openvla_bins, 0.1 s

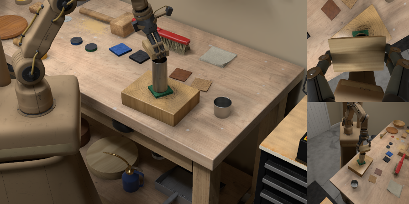R 7 -179 1639, 28 69 67, 35 58 -74, 85, tips 0 -50 123, 10 49 124, -10 49 123. Camera 1986, -3 -78 -62

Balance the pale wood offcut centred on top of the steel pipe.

130 132 130 128 128 129 170 128 128 128 128 128 128 128 128 128
